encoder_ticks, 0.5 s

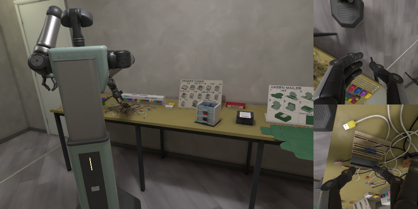R joints 87 12 -119 72 -77 -4 148, 572 -186 86, 1 -32 -95, 100 7 -1, 40, tips 0 -33 145, 23 102 130, 0 24 146, -23 102 130. L joints 153 -16 146 133 30 26 80, 398 332 334, 0 1 -100, -1 100 1, 15, tips 0 17 144, 23 -15 146, 0 -16 146, -23 -15 146. Torso joints 835. Base. Camera -1165 -249 659, 93 -15 -32, -17 -98 -4
3037,2190,695,2871,1173,2001,3729,40,0,-33,145,23,102,130,0,24,146,-23,102,130,3783,1867,3714,3563,2394,2346,2957,15,0,17,144,23,-15,146,0,-16,146,-23,-15,146,835,0,0,2048

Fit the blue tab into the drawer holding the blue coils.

2944,1978,639,2464,1127,2122,3749,42,0,-30,145,23,103,129,0,29,147,-23,103,128,3784,1867,3714,3564,2394,2346,2957,16,0,18,144,23,-15,146,0,-16,146,-23,-16,146,835,0,0,2048
